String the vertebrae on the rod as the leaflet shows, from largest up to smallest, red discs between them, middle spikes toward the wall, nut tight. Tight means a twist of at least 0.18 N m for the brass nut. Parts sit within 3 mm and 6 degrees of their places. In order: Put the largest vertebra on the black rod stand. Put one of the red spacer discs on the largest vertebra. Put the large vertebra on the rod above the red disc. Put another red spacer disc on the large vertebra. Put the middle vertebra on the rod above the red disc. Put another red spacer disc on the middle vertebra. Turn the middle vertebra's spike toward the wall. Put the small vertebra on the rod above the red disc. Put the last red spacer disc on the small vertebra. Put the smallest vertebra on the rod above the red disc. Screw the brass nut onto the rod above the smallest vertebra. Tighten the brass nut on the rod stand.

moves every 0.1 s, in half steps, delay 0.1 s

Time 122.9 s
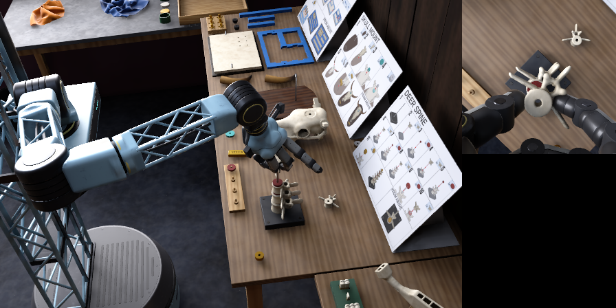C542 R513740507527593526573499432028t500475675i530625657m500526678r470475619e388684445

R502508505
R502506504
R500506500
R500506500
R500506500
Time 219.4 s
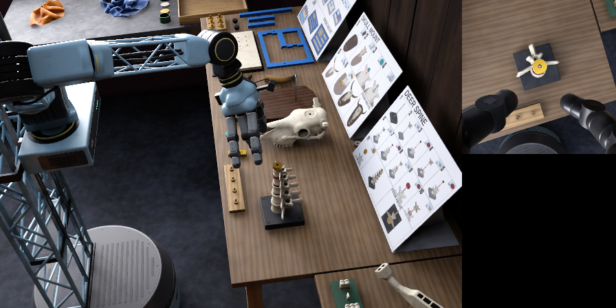C542 R503720512534594491475500403045t500465675i530624657m500533678r470625657e377632468

done
